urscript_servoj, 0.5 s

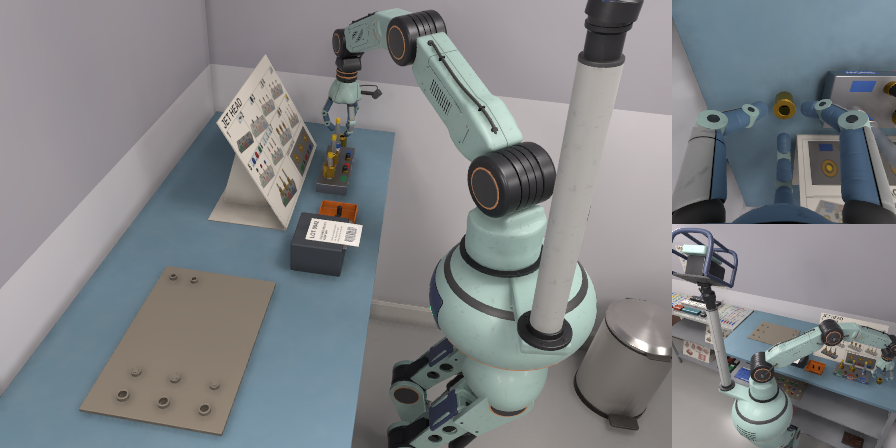R joints 57 56 56 7 64 -121, 346 -561 61, 1 0 -100, 50 87 0, 44, tips 0 -30 146, 26 15 146, -26 15 146. Torso joints 282. Base. Camera 209 908 807, 7 -80 -60, -99 -13 6
servoj([0.9990, 0.9815, 0.9762, 0.1277, 1.1120, -2.1036])
rq_move(176)
set_thumb([0.000, -0.030, 0.146])
set_index([0.026, 0.015, 0.146])
set_middle([-0.026, 0.015, 0.146])
set_torso([0.282])
set_base([0.000, 0.000, 0.0000])

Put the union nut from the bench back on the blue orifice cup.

servoj([0.9969, 0.9944, 0.9845, 0.1285, 1.0866, -2.1040])
